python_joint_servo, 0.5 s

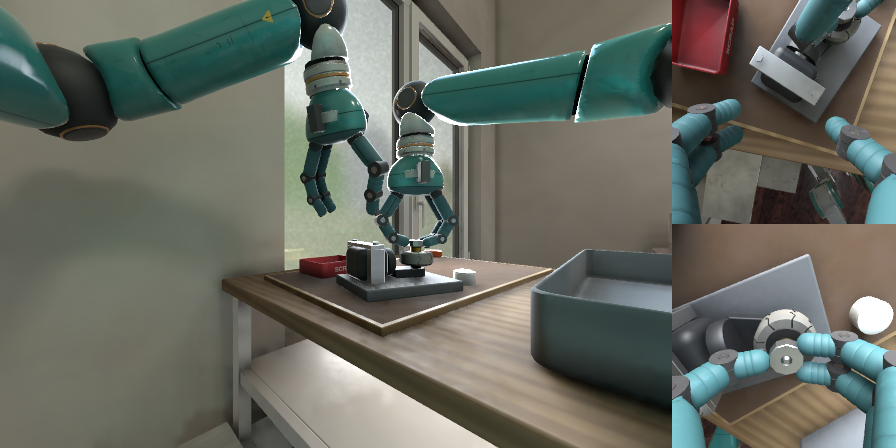R joints 125 43 -67 72 91 -101 137, 611 -58 73, 0 0 -100, 19 -98 0, 18, tips 0 -19 129, 12 17 131, -12 16 131. L joints 122 53 -53 106 -95 101 -44, 542 48 140, 28 -12 -95, -53 -85 -5, 66, tips 0 42 146, 12 -41 146, -12 -41 146. Torso joints 252. Base. Head 8 0. Camera 173 12 112, 99 14 0, 14 -99 0
right.servo_j([2.188, 0.748, -1.173, 1.260, 1.597, -1.757, 2.388])
right.gripper.move(0.018)
right.move_thumb(0.000, -0.019, 0.129)
right.move_index(0.012, 0.017, 0.131)
right.move_middle(-0.012, 0.016, 0.131)
left.servo_j([2.127, 0.926, -0.930, 1.845, -1.654, 1.755, -0.765])
left.gripper.move(0.066)
left.move_thumb(0.000, 0.042, 0.146)
left.move_index(0.012, -0.041, 0.146)
left.move_middle(-0.012, -0.041, 0.146)
torso.move(0.252)
base.move(0.000, 0.000, 0.000)
head.move(0.140, 0.002)

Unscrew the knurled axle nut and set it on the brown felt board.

right.servo_j([2.179, 0.747, -1.165, 1.264, 1.590, -1.757, 1.265])
right.gripper.move(0.000)
right.move_thumb(0.000, -0.011, 0.125)
right.move_index(0.012, 0.009, 0.127)
right.move_middle(-0.012, 0.009, 0.128)
left.servo_j([2.122, 0.927, -0.932, 1.847, -1.656, 1.751, -0.765])
left.gripper.move(0.067)
left.move_thumb(0.000, 0.043, 0.146)
left.move_index(0.012, -0.042, 0.147)
torso.move(0.254)
